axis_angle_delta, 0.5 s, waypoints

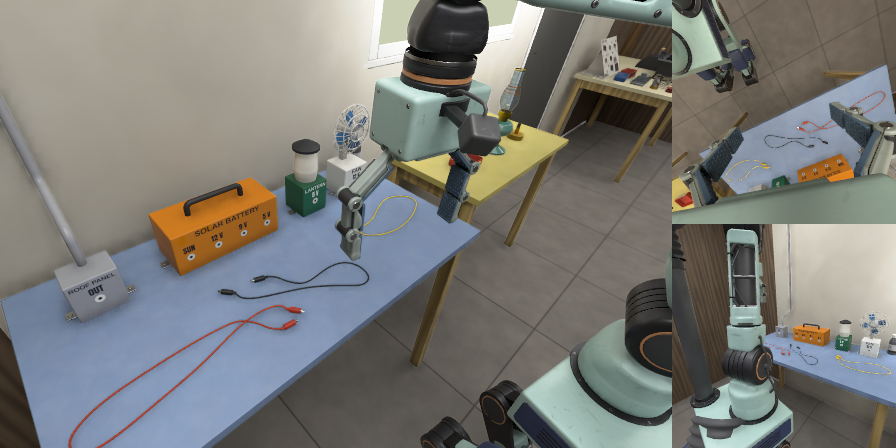R 260 345 402, 0 0 -100, 0 100 0, 138. Base. Camera 14 605 680, 66 -44 -61, -51 -86 6

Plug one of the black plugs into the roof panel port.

position: 0.1 0.0 0.0; rotation: -0.58 0.81 -0.10 0.1
base: 6.1 7.9 5.3
